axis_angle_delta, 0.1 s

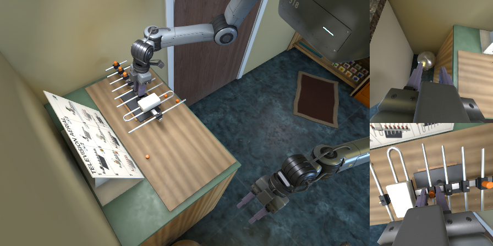R 510 -332 142, 20 5 -98, 22 -98 0, 24. L 371 317 207, 63 11 -77, 17 -99 0, 44. Base. Camera 642 371 967, -25 -48 -84, -91 42 4

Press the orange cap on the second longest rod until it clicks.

right position: 0.0 0.0 1.0
base: 0.0 0.0 0.0
